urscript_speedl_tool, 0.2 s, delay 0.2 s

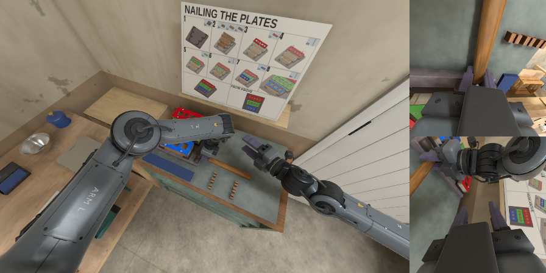R 169 500 277, -56 26 79, -15 -97 21, 50. L 1 678 296, -19 98 -9, -39 -16 -91, 24. Base. Head 8 58. Camera 730, 0 85 53, 100 0 0

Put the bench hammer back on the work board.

speedl(in_tool([0.000, 0.000, 0.000, 0.00, 0.00, 0.00]), a=5) # right
rq_move(119) # right
speedl(in_tool([0.000, 0.000, 0.000, 0.00, 0.00, 0.00]), a=5) # left
rq_move(135) # left
set_base([0.000, 0.000, 0.00])
set_head([0.00, 0.00])
